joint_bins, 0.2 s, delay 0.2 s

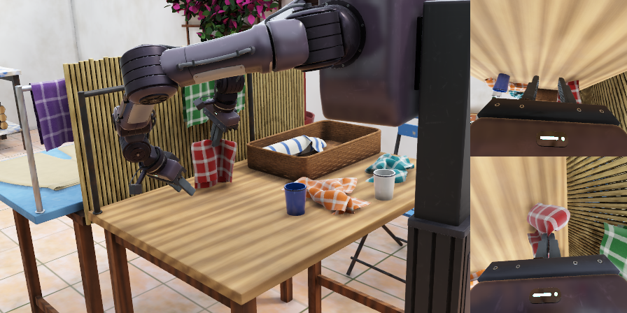R joints 104 12 -125 83 -55 -7 -97, 608 -70 156, 41 -6 -91, 90 -17 41, 2. L joints 80 47 -110 79 -39 33 37, 527 149 91, -4 -67 -74, 100 -5 -1, 39. Torso joints 795. Camera -448 1068 583, 62 -72 -29, -77 -64 -5

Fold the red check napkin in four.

129 128 127 129 130 128 123 0 128 128 128 128 128 128 128 91 128
